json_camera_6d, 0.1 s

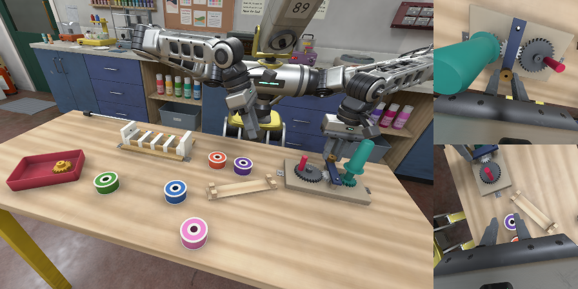R 103 -39 546, 37 85 38, -36 51 -78, 34. L 346 34 591, -5 82 56, -97 -18 17, 25. Base. Camera 411, 5 -83 -56
{"right": {"position": [0.103, -0.039, 0.546], "rotation": [0.860, -0.150, -0.488, -0.356, 0.509, -0.784], "gripper": 0.034}, "left": {"position": [0.346, 0.034, 0.591], "rotation": [-0.242, 0.538, -0.807, -0.969, -0.175, 0.174], "gripper": 0.025}, "base": [0.000, 0.000, 0.000]}

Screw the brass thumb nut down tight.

{"right": {"position": [0.102, -0.038, 0.545], "rotation": [0.861, -0.149, -0.487, -0.356, 0.509, -0.784], "gripper": 0.034}, "left": {"position": [0.344, 0.035, 0.590], "rotation": [0.049, 0.561, -0.826, -0.998, -0.013, -0.068], "gripper": 0.040}, "base": [0.000, 0.000, 0.000]}
